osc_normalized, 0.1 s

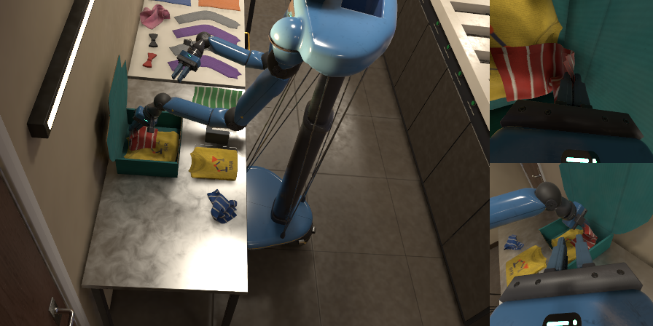R 525 1 274, 26 90 -34, 96 -28 0, 20. L 652 217 114, 57 14 -81, 78 19 59, 7. Base. Camera 53 1448 1653, 4 -62 -79, -96 -23 13

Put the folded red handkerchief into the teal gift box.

[0.000, 0.000, 0.000, 0.000, 0.000, 0.000, 0.57, -0.026, -0.008, -0.026, 0.001, -0.024, 0.000, 0.92, 0.000, 0.000, 0.000]
